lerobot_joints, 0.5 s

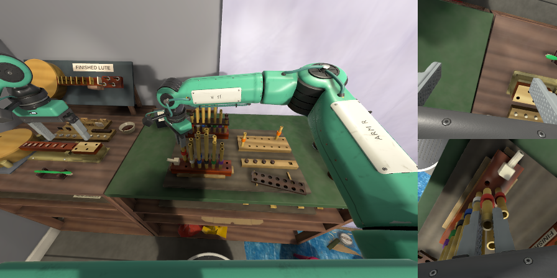R joints 102 4 -98 89 -78 83 -48, 530 109 1118, 0 0 -100, 75 66 0, 14. L joints 102 79 -84 110 98 -106 32, 481 467 1200, 0 0 -100, 0 100 0, 110. Torso joints 726. Base. Camera 138 2 1520, 72 -1 -70, -1 -100 0
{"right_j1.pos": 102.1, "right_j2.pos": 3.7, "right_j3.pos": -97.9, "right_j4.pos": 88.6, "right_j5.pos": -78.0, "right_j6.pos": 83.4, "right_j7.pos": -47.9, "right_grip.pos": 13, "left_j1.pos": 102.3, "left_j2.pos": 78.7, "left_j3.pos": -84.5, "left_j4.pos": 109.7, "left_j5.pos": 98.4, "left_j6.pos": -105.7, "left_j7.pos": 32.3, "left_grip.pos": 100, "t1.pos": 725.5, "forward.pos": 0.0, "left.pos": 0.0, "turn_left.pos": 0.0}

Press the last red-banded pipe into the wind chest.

{"right_j1.pos": 99.8, "right_j2.pos": 3.5, "right_j3.pos": -99.6, "right_j4.pos": 88.8, "right_j5.pos": -80.2, "right_j6.pos": 81.4, "right_j7.pos": -48.2, "right_grip.pos": 0, "left_j1.pos": 102.3, "left_j2.pos": 78.7, "left_j3.pos": -84.5, "left_j4.pos": 109.7, "left_j5.pos": 98.4, "left_j6.pos": -105.7, "left_j7.pos": 32.4, "left_grip.pos": 100, "t1.pos": 725.5, "forward.pos": 0.0, "left.pos": 0.0, "turn_left.pos": 0.0}
